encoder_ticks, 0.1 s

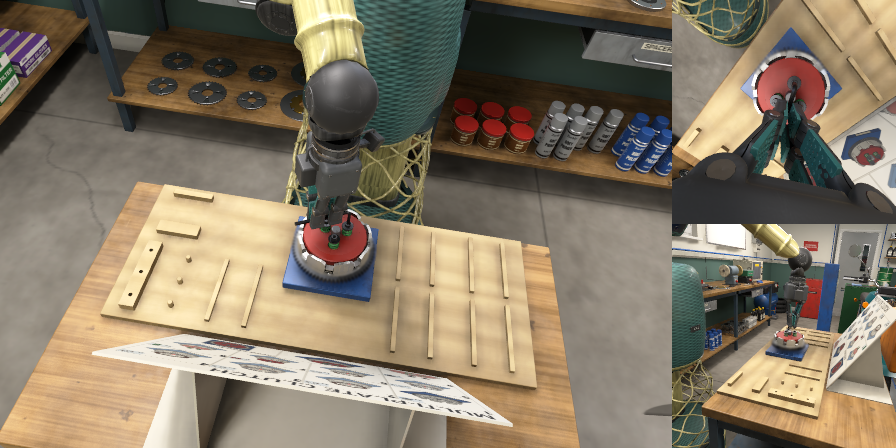R joints 156 -3 26 101 -10 -59 88, 673 17 149, -3 -4 -100, 84 54 -5, 4. Torso joints 469. Camera 1171 104 752, -62 -8 -78, -23 97 8
3820,2011,2339,3192,1932,1374,3048,4,469

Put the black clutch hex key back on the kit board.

3827,2003,2330,3195,1947,1375,3078,0,469
